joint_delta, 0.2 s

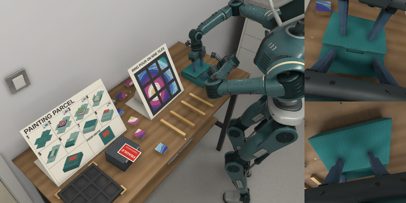R joints 82 46 -102 94 96 -76 75, 430 -209 59, -20 11 -97, -47 -88 0, 60. L joints 65 -5 -104 97 22 -75 86, 369 -179 53, 57 -35 -75, -51 -86 1, 90. Torso joints 436. Base. Camera 367 1168 1129, 17 -68 -71, -97 -25 0

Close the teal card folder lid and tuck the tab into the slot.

R497498499496498502498500 L496504500495504515499499 B500500500
